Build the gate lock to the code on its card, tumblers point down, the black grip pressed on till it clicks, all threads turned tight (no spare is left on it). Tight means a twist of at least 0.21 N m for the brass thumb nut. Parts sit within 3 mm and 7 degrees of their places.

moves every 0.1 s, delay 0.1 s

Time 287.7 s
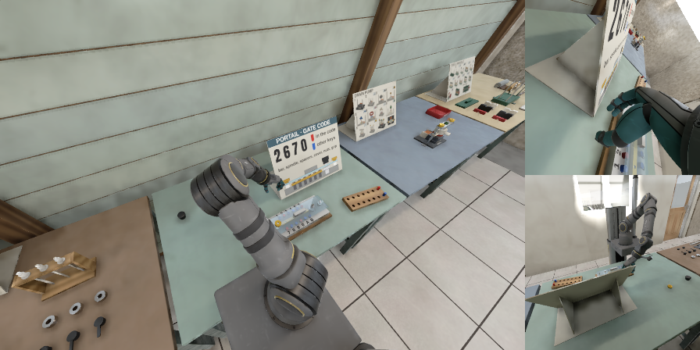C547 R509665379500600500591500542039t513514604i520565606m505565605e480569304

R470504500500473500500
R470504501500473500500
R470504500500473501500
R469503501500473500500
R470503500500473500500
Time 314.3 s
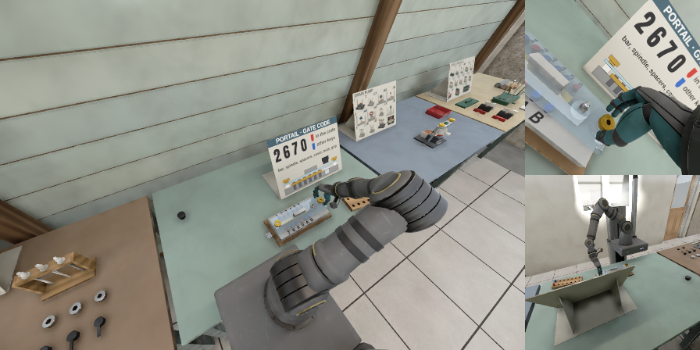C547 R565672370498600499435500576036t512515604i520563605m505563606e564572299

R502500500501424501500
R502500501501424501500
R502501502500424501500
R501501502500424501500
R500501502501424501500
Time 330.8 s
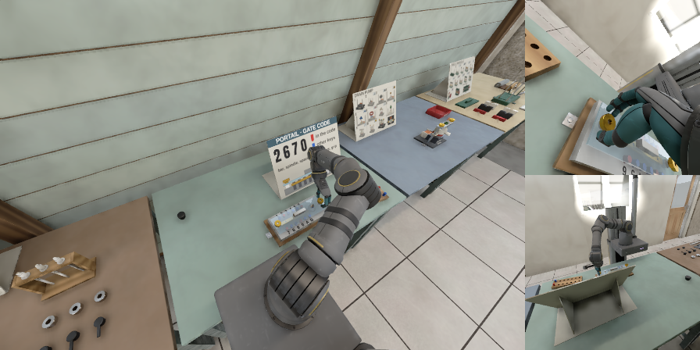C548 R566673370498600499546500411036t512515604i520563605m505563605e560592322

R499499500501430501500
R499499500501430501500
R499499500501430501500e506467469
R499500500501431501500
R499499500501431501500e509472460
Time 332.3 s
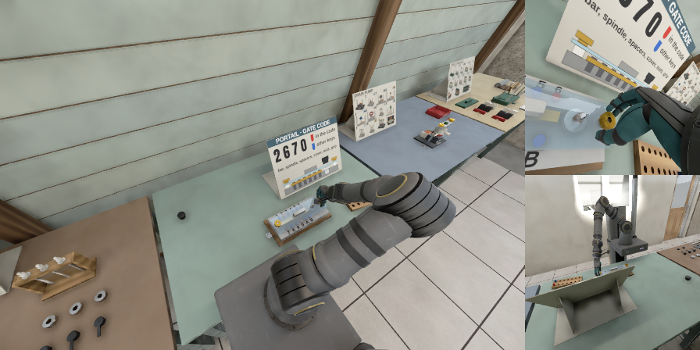C547 R565673370499600499486501599036t513515605i520563605m505564605e561566296

R501499498500467501500
hold
hold
hold
hold
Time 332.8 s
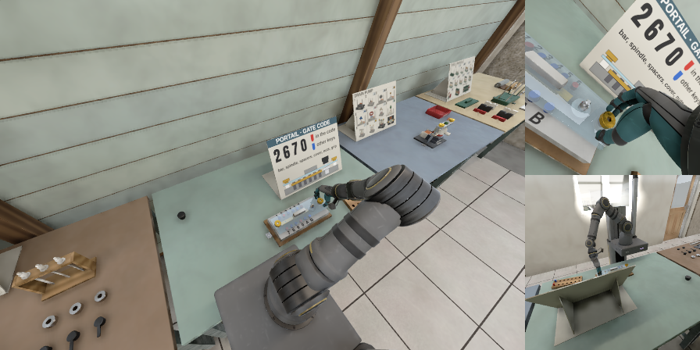C547 R566673369498600498458501591035t513515605i520563605m505563605e560568299

R499499501500500500500
R499499502t500506500i500495500m500495500
R498499502500501500500
R498499503t500506500i500495500m500495500
R498500502500502500500t500506500i500495500m500495500
R498500502500506500500t500501500i500495500m500495500
R499500501500513500500i500495500m500495500
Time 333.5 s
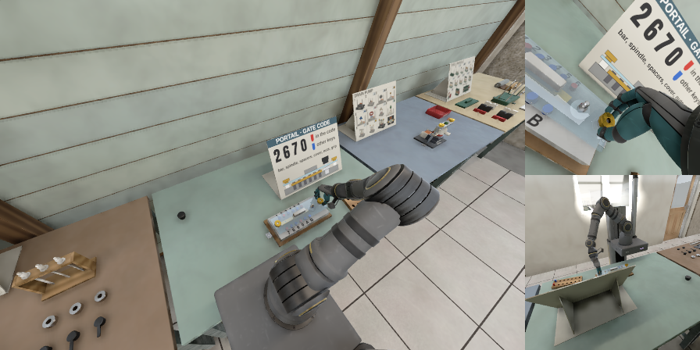C547 R565673370498600499459501591024t513521605i520557605m505557606e560568300

R499500501500525500500t500505498i499498499m500498499
R500500501499537499500t501513497i499497499m500497498
R499501500499549499500t502520494i499495498m500495497
R499500500498558499500t503521494i499494498m500494497e527515470
R499499500498564499500m500495498
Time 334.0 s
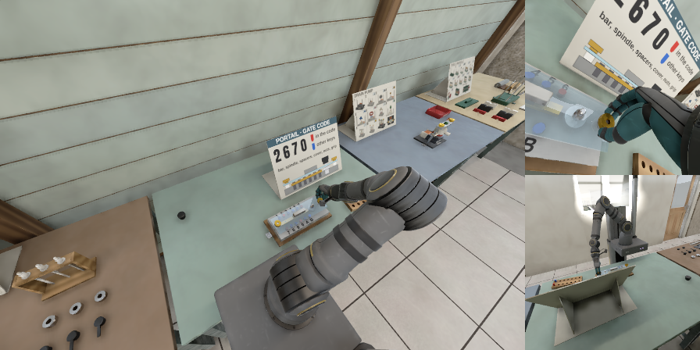C547 R565673370498600499499501600021t511521605i520554605m505554604e563568293

R499498501499567499500t505519495e517519500
R499498501499569498500t505517495i499493498m500493498
R499499501500569498500e499515534
R499499501499569498500
R499499501499569498500e493521544
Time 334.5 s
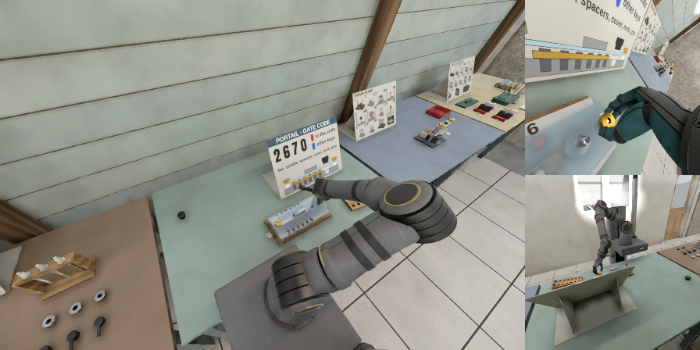C547 R565673370497600498578503563020t512522604i521555605m506555605e567574299

R499499501498567498500
R499499502498563498500
R499499502498556498500
R499499501499549499500e494522528
R499499501499543499500
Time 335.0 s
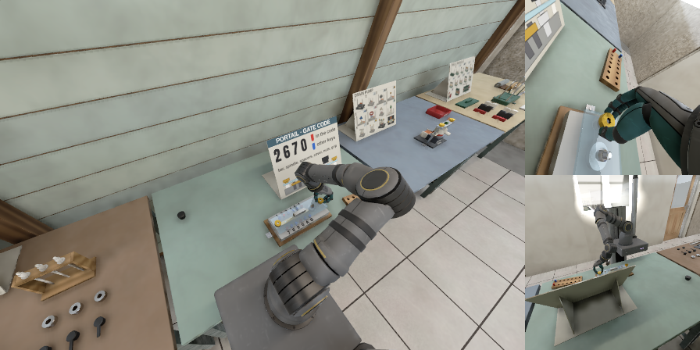C548 R565673370498600498599502483020t511522604i521555605m506556605e563582313

R499499501499540499500t506517495
R499499501499538499500
R499499501499537499500
R499499501500533499500
R499499501500526499500
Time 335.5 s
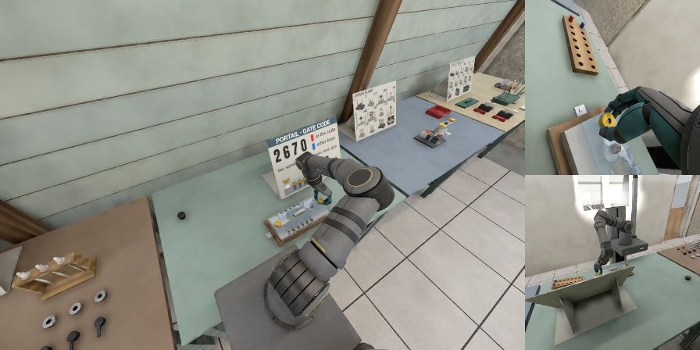C548 R565673370498600498577501436020t511523604i521555605m506557605e562589320

R499499500500520500500t507517495m499491496
R499500500500495500500
Rt509516495i497492498m499490496
hold
R500499500500496500500
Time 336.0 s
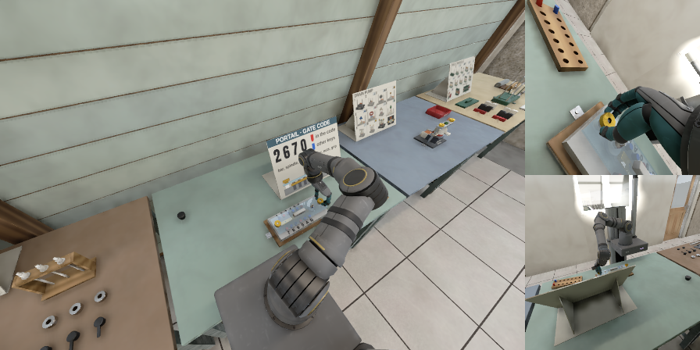C548 R565673370498600499570500429020t512523604i521556605m506557605e561589320

hold
Rt504511497i499494498m499494498
Rt501503500i500499500m500499500
Rt500499500i500501500m500501500
Rt500499500i500502500m501502500
Rt501499500i500502500m500502500
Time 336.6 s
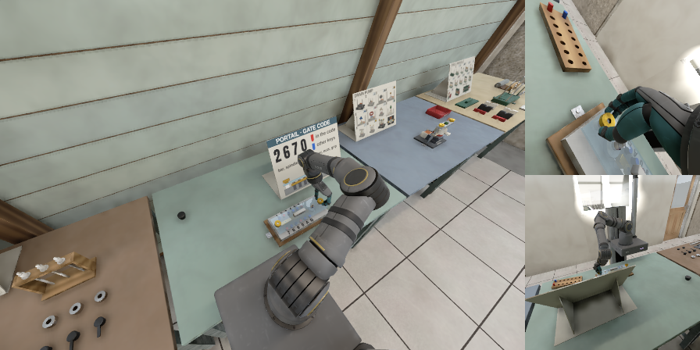C548 R565673370498600499572500430024t512521605i521557605m505558606e561589320

Rt501498500i500503500m500502500
Rt501494500i500506500m500505500
Rt501494500
hold
Rt500498500i499501500
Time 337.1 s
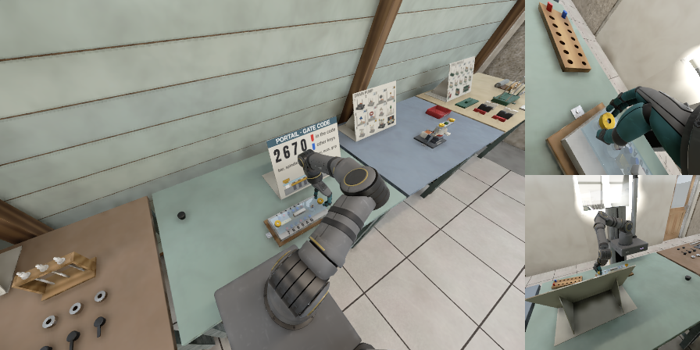C548 R565673370498600499571500430036t513515605i521564605m506563605e561589320

hold
R500500500501500499500
R500500500502500498500
hold
hold
R500500500
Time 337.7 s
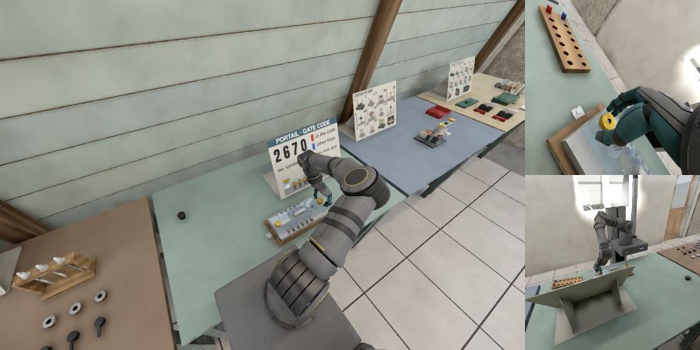C548 R565673370500600500571500430036t513515605i520564605m506564605e561589320

hold
hold
R500499500
hold
hold
R500499499
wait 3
R499500501t500502500i500499500m500498500
R499500501500501500500t500506500i500495500m500494500
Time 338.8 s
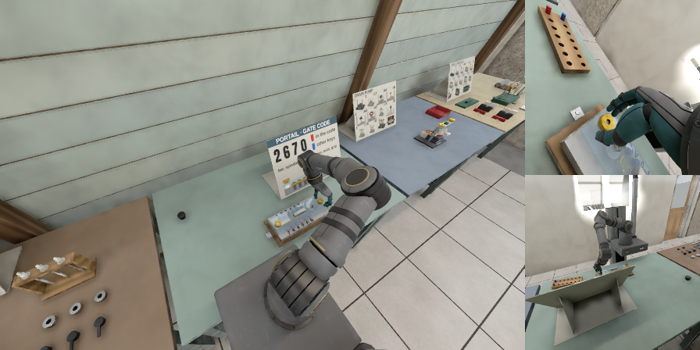C548 R566673370500600500571500430036t513515605i520563605m506563605e561588319

R499501501500502500500
Rt500505500i500495500m500494500
R500500500500503500500t500505500i500495500m500494500
R500500500500503500500t500499500i500495500m500494500
R500500500500507500500i500495500m500499500
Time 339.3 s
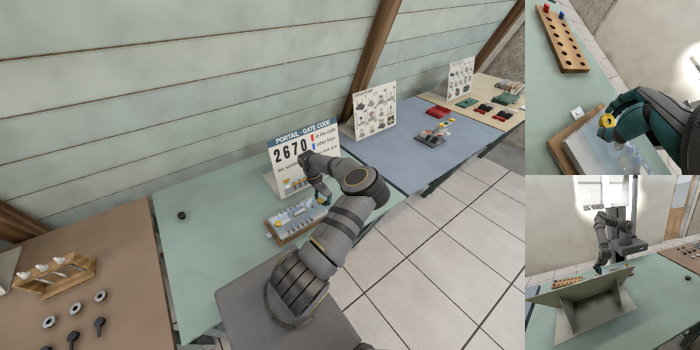C548 R566673370500600500569500428024t513520605i520556606m506556606e561589320

R499500501500511500500t500502499i500499500m500498499
R499500501500514500500t501515496i499495498m499493497
R499500501500516500500t502526492i499490497m499488495
R499500500500516500500t503529489i498487495m499485493
R499499500499517500500t502521493i499490497m499487495
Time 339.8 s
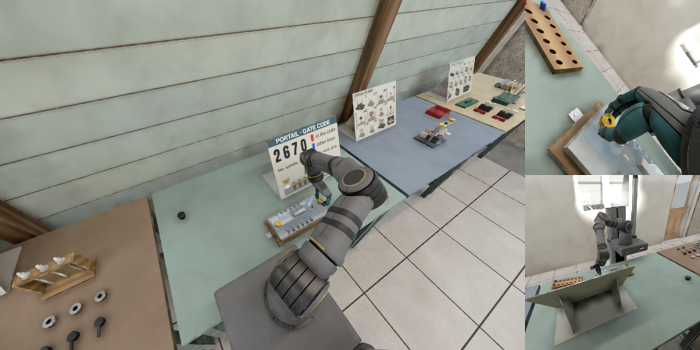C548 R566673370500600501556501417020t512523604i520554605m506556606e561591321

R499499500499517500500t503522492m499486494
R499499500500517500500t504525491i498489497m499485494
R499499500500517500500t506528489i498488496m499483492
R499500500500517500500t507529488i497487495m499482492
R499500500500517500500
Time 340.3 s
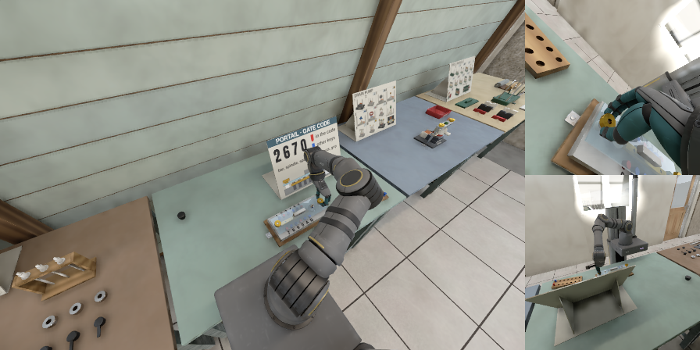C548 R566673370500600500536500407019t510523604i521553605m506556606e561594323

R499499500500516500500
R499499500500513500500
R499499500500510500500t510529488
R499499500500508500500
R499499500500507500500t512529488
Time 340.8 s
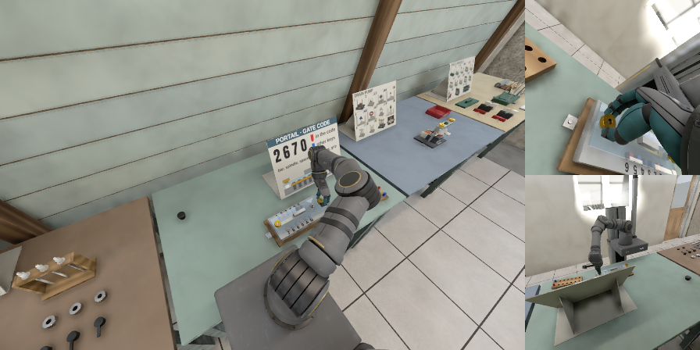C548 R566673370500600500520500402019t507523604i520553605m506556606e561596323

R499499500500506500500
R499499500500506500500
R499500500500506500500t513529487e503505499
R499500500500506500500
R499499500500507500500t514530487
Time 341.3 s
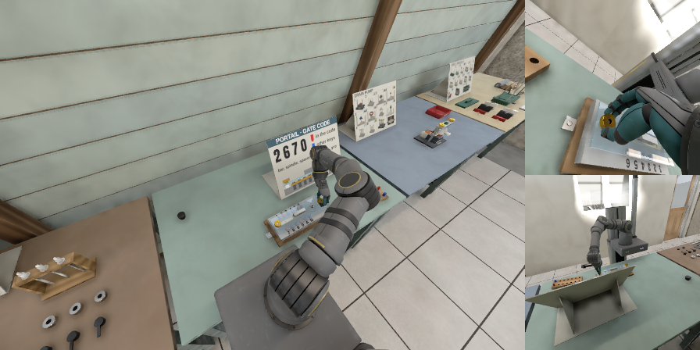C548 R566674370500600500513500401019t509523604i520554605m506556606e561597323

R499499500500506500500
R499499500500507500500
R499500500500506500500
R499500500500506500500
R499500500500500500500
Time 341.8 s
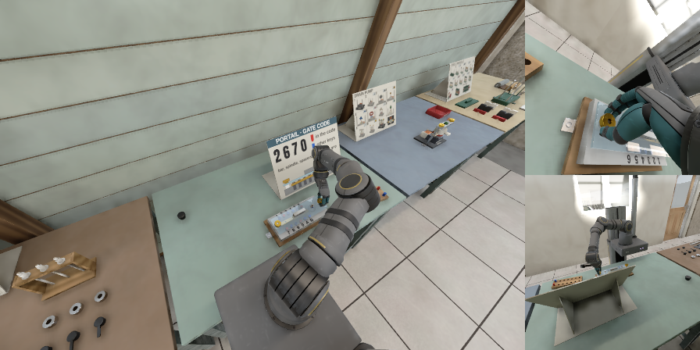C548 R566674370500600500505500400019t510523604i520554605m506556606e562598323

hold
Rt513530487i497486495
hold
hold
Rt511529488i498487495m498483492
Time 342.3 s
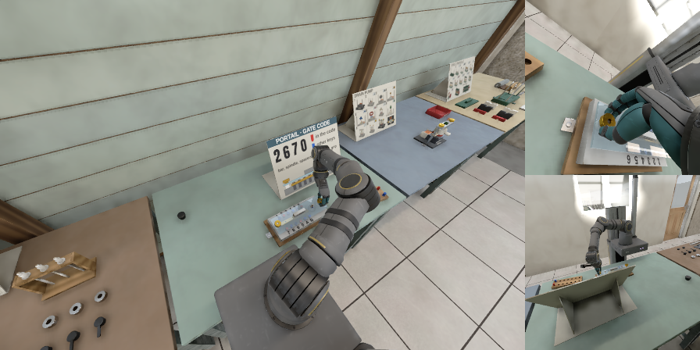C548 R566674370500600500507500400020t512523604i520554605m506556606e562598323

Rt506515496i499493498m499492497
Rt499500500i500499500m501500500
Rt500499500i499501500m501501500
Rt500499500i499502500m501502500
Rt501498500i499502500m500502500
Rt501497500i500503500m500503500
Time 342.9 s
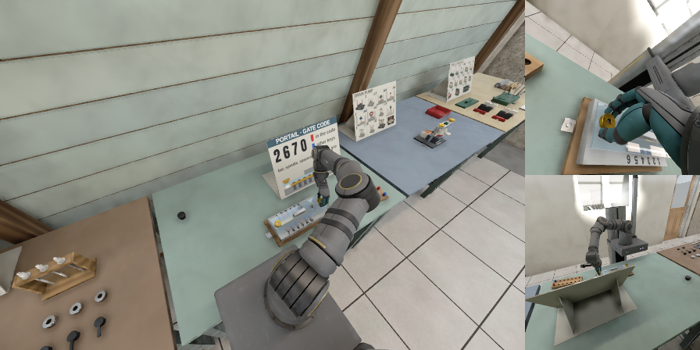C548 R566674370500600500507500400025t511520604i520557605m506558606e562598323

Rt502492500i500509500m500508500
R500499500t501494500i500510500m499506500
Rt501496500i500506500m499504499
Ri500501500
hold
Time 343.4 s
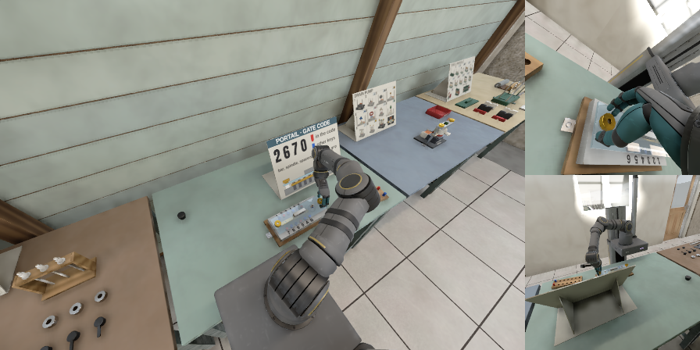C548 R566673370500600500506500400039t512513604i520565605m505564605e562598323

hold
R500498500
R500496500
R499492500
R499488500
R499488501500486500500
R500491501500464500500
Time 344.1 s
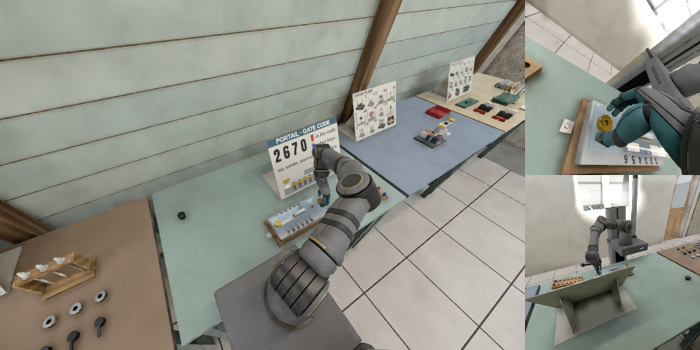C548 R566671370500600500508500400039t513513604i520565605m505564605e562596323

R500496501500443500500
R499498500500431500500
R499499500500426500500e503467479
R499499499500425500500
R495495499499438500500
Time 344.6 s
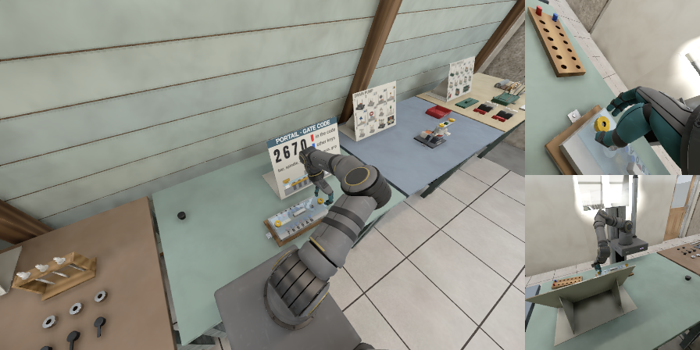C548 R566670370500600500581500441039t513513604i520565605m505565605e562585317

R488488499499460500500
R477485499500478500500
R465485498500485500500e492486495
R461489498500483500500e492489497
R464493498500479500500e494490496
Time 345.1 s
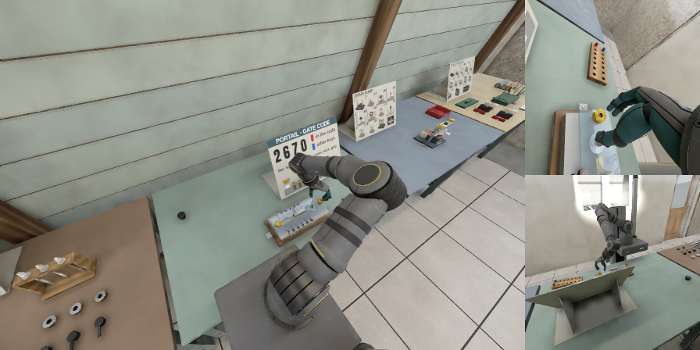C548 R557665369500600500598500479039t513513604i520565605m505565605e560577312

R468496498500476500500
R469498498500475500500
R464499498500474500500
R459499498500474500500
R455499498500474500500e492494503
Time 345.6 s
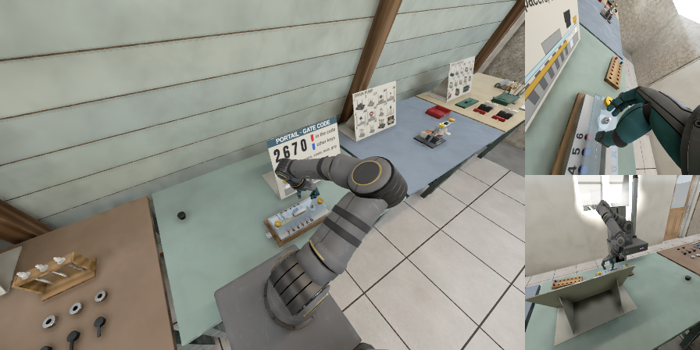C547 R544664368500600500599500513039t513513604i520565605m505565605e557573311

R453499497500474500500e491496504
R452500497500474500500e491497506
R452500497499474500500e490498507
R452500497499474500500
R452500497499474501500
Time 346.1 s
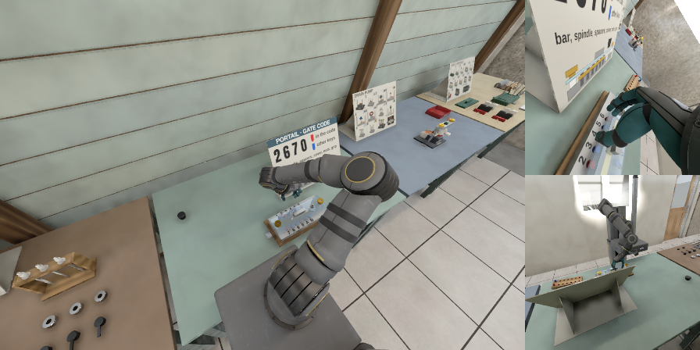C547 R525664367501600500589499546039t513513604i520565605m505565605e553572314

R452500497500474501500
R452500498500474501500
R452500497500473500500e489502510
R452500498500473500500e489503511
R452500497500473500500e489504511
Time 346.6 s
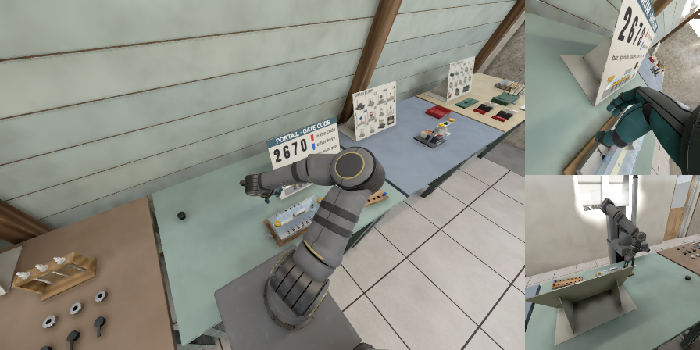C547 R507664366501600500567500574039t513513604i520565605m505565605e548571317

R452500497500474501500e488504512
R452500497500474501500e487504512
R452499497500474501500e487504511
R452500497500474500500e486505512
R453500497500474500500e486506511
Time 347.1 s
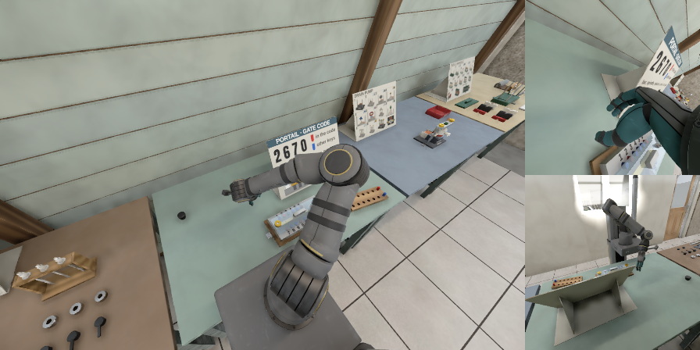C547 R488664365501600500537500593039t513513604i520565605m505565605e543573322

R453500498500474500500e486506512
R453500498500474501500e486507511
R461499498500478501500e488506509
R475500498
hold
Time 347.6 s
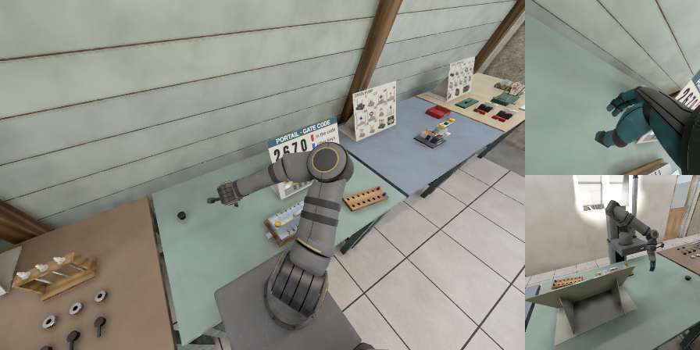C548 R472664364501600500506500600039t513513604i520565605m505565605e538575326

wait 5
R500500501
hold
hold
hold
R486500500500492500500
R472500499500484500500
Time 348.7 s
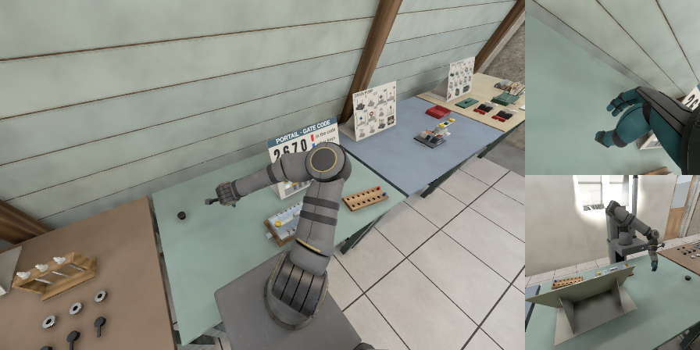C547 R471664364500600500505500600039t513513604i520565605m505565605e538576326

R459500498500477500500
R454500497500475500500e484510512
R453500497500474500500e484512512
R453500497500474500500e483513512
R452500497500473500500e482512511
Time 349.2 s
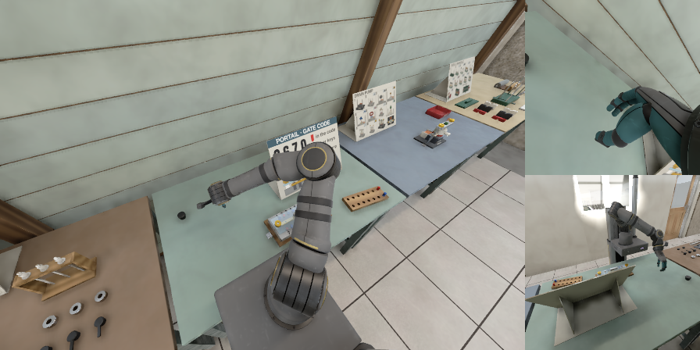C547 R455664363501600500475500597039t513513604i520565605m505565605e532579331

R452499497500473501500e481512510
R452499497500473501500e480513510
R453500497500474501500e480514509
R454500497500474501500e479515509
R457501498500474501500e480515508
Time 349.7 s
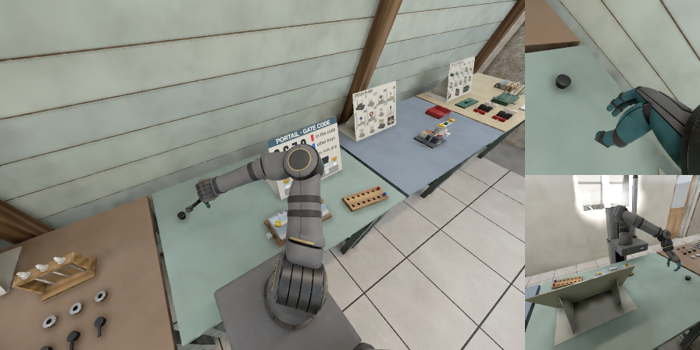C547 R437664362501600500443500582039t513513604i520565605m505565605e523584334

R462501498500474501500e483516508
R468501499500474501500
R474501499500477500500
R480502499500480500500
R484502499500483500500
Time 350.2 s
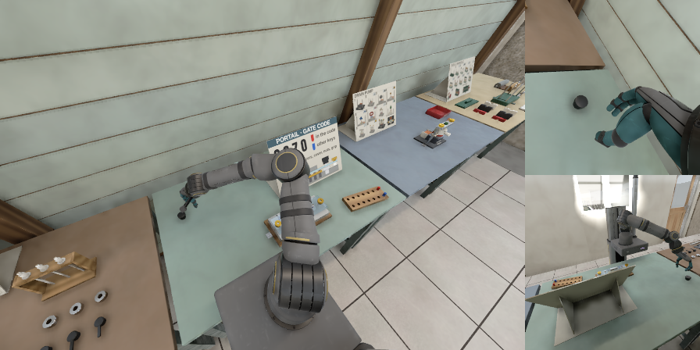C548 R423665361501600500419500558039t513513604i520565605m505565605e518590337

R484504499500485501500
R476512499500489501500
R467521498
R470525498
R479524499
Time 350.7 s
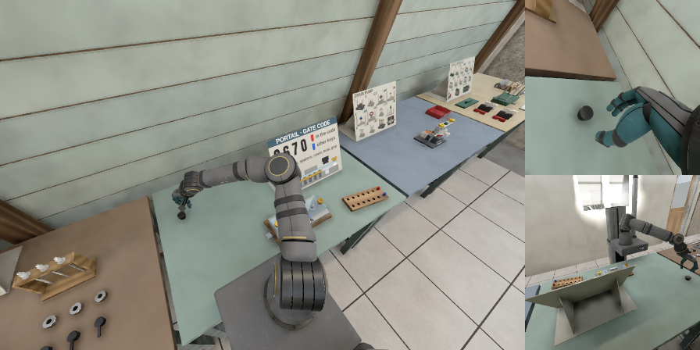C548 R414669361500600500410500544039t513513604i520565605m505565605e510597339

R491516500
hold
hold
hold
hold
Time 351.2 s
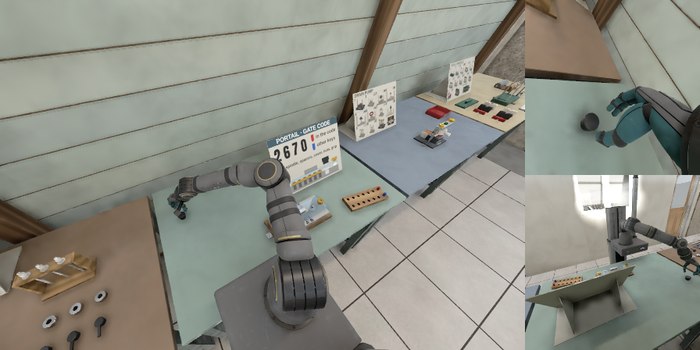C548 R410674361500600500410500544039t513513604i520565605m505565605e507599339

R497506497500499500500t500497500i500504500m500504500
R493512495
R493521495t500497500
R495526497500499500500e492517501
R498526499
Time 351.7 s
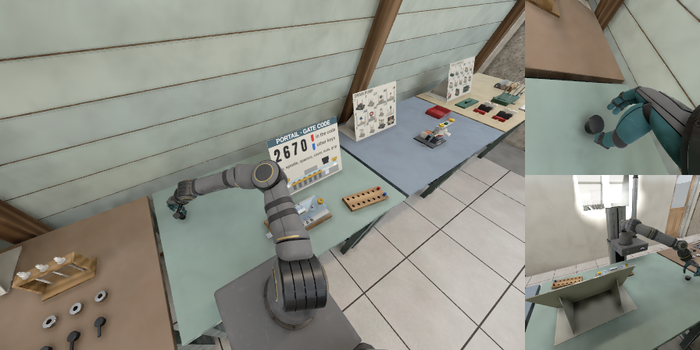C547 R408679359500600500410500543045t512511604i520568605m505568605e505602339

R500522499
R500514500
hold
hold
hold
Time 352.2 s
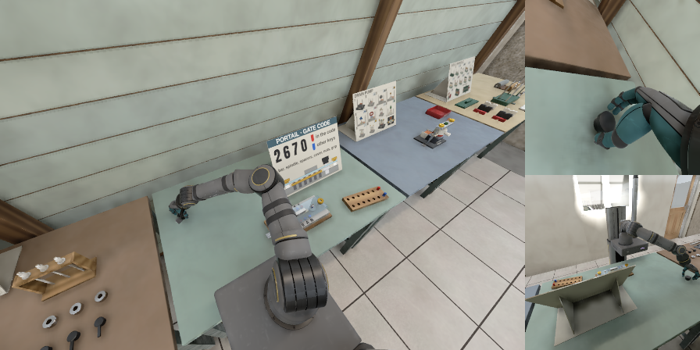C548 R408685359500600500410500543045t512510604i520568605m505568605e503606339

hold
Rt500504500i500497500m500498500
Rt500506500i500495500m500495500
hold
Rt500505500i500495500m500495500
Rt500504500i500495500m500496500
Rt500504500i500495500m500496500
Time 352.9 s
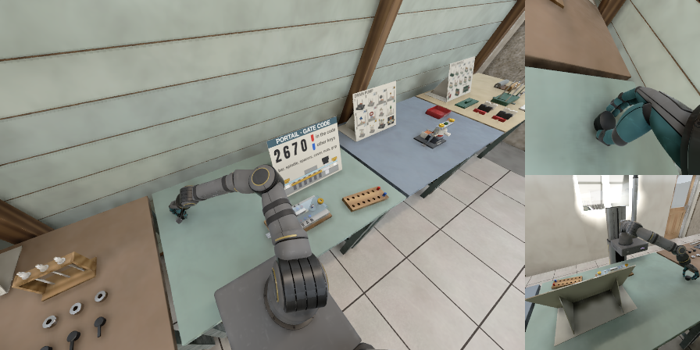C548 R408685359500600500410500543033t513517604i520562605m505562605e503606339

Rt500504500i500495500m500496500
Rt500499500i500499500m500495500
Rt501504499i500498499m500499499
Rt501513497i499494498m500496498
Rt502520495i499492498m500494498
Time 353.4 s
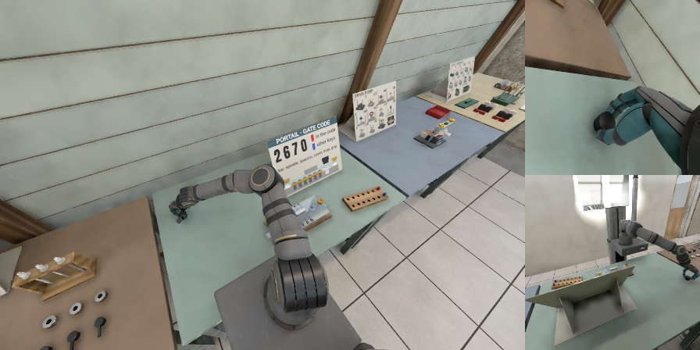C548 R408685359500600500410500543029t513518604i520559605m505560605e503606339

Ri499492498
Ri499491498m500492498
Ri499490498e495490497
Rt501517495e490481494
Rt501518495m499491497e485474491
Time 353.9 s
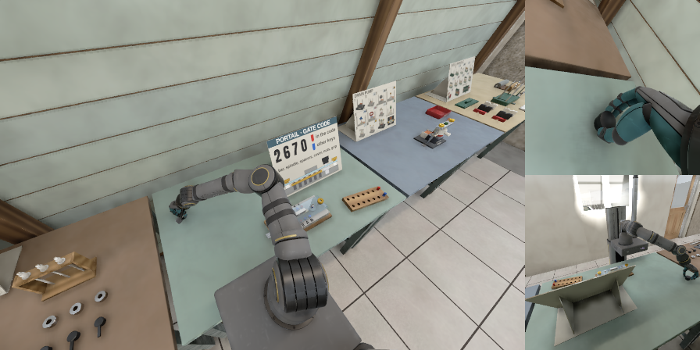C548 R408685359500600500409500542027t513519604i521559605m506560605e502604338

R501496500t502519495e486473490
R501488501i498490498e489473490
R506477501
R518463501
R533457501500502500500
